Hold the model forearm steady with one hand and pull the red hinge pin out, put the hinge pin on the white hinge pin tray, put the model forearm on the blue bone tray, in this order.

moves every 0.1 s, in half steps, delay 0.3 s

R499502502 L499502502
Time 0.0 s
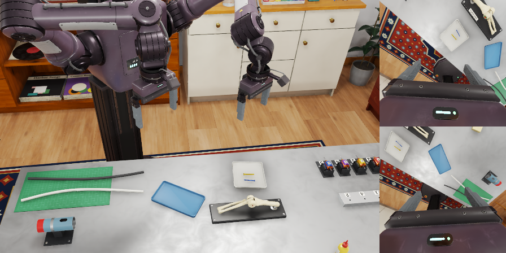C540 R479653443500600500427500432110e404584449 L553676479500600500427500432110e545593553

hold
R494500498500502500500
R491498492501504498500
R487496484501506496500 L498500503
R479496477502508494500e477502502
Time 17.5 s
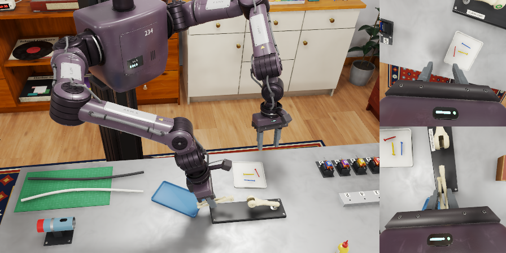C540 R519719420532595502503501400021e426631429 L570709471504598482404499473050e557615553

R437504528503530521500
R438518529503530521500
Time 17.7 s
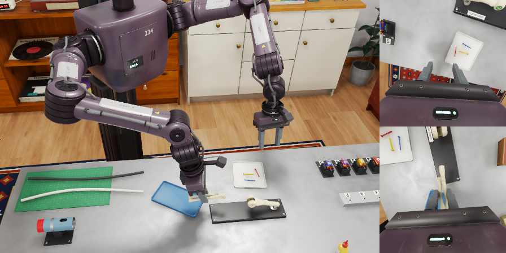C540 R513716423526597500493502400021e423629428 L571708471504598483404500473050e557614554

R441528528504530519500
R448528526504528517500e504504501
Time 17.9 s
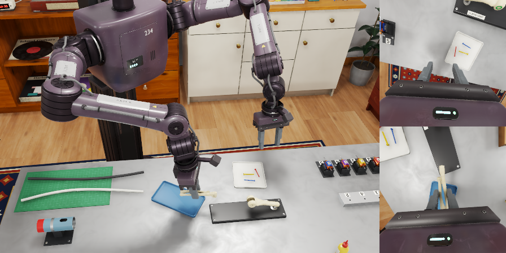C540 R506715426518598499481502402021e422627428 L570708471505598483404500473050e557614554

R458526520501520513500e508492503
R474524514500510507500e506494502
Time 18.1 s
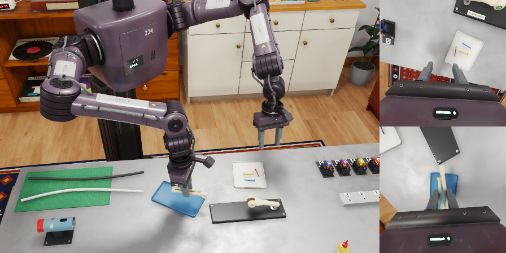C540 R499718429511599498469502405021e421627428 L570708471505598483404500473050e557614553

R486524507e504502501
R492528505502500501500e509506501
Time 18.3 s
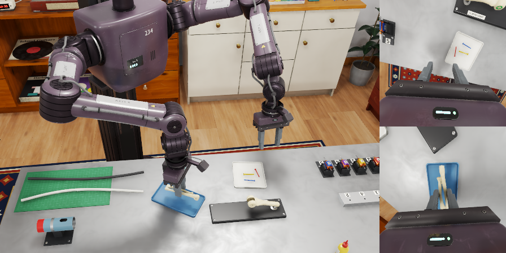C540 R494721431505600499460501409021e421628428 L570708471505598483404500473050e557614553

R496526502e507512500
R499524502e507512500
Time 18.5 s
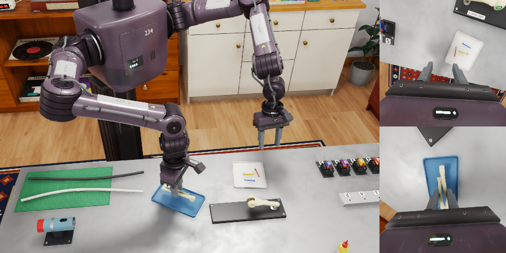C540 R492723433503600498457500410021e421627428 L570708471505598483404500473050e557614553

R499518502
hold
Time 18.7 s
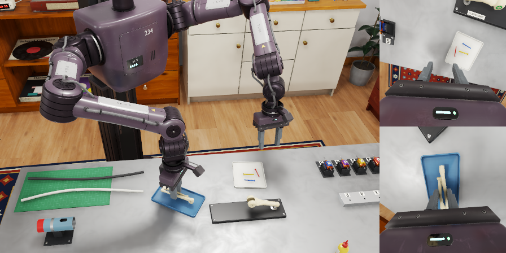C540 R491726433502600499457500410021e421628428 L570708471505598483404500473050e557614553

hold
hold
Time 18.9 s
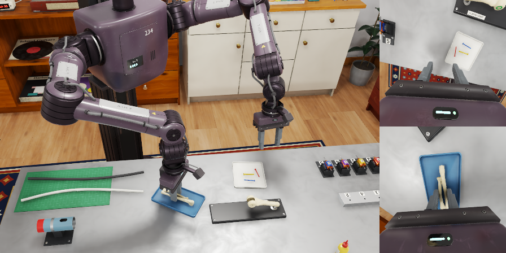C540 R491729433502600499457500410021e422629428 L570708471505598483404500473050e557614553

R499502502500500500515
hold
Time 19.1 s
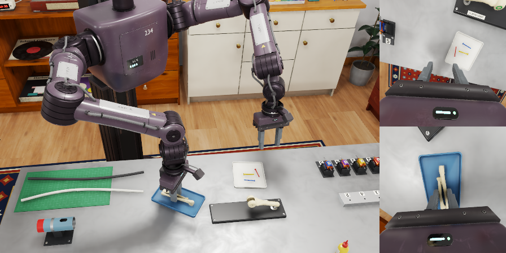C540 R491729433502600499457500410021e422630428 L570708471505598483404500473050e557614553

hold
hold
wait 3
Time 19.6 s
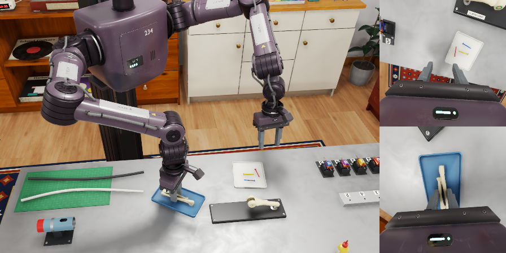C540 R491729433502600499457500410024e422630428 L570708471505598483404500473050e557614553

hold
R497494501
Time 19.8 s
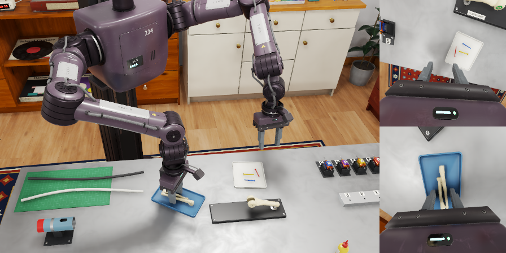C540 R491729433502600499457500410036e422630428 L570708471505598483404500473050e557614553

R497482501
R499464502500500500524
R498446503
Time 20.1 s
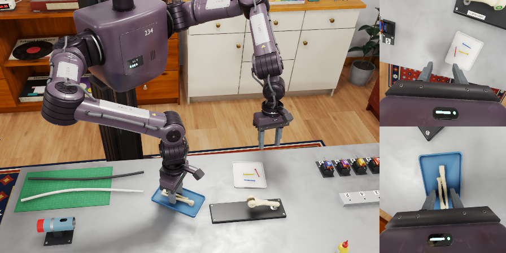C540 R491729433502600499457500410036e422630428 L570708471505598483404500473050e557614553

R498432503e494458506
R496428502e493442510
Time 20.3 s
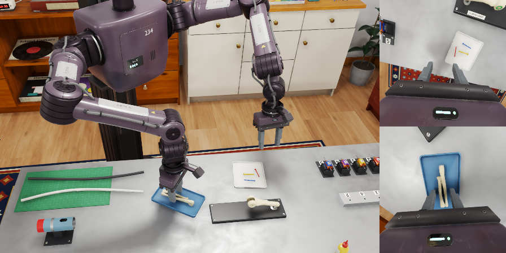C540 R491726433502600499457500410036e421629428 L570708471505598483404500473050e557614553

R497436501e498452511
R499456502
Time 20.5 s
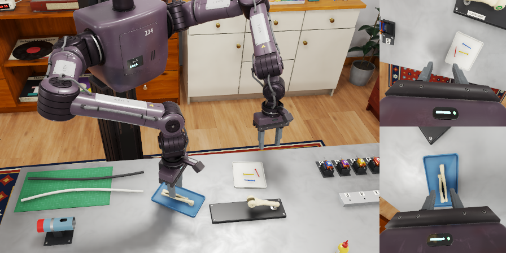C540 R491719433503600499457500410036e420627428 L570708471505598483404500473050e557614553

R499478502 L499500502
R497494501
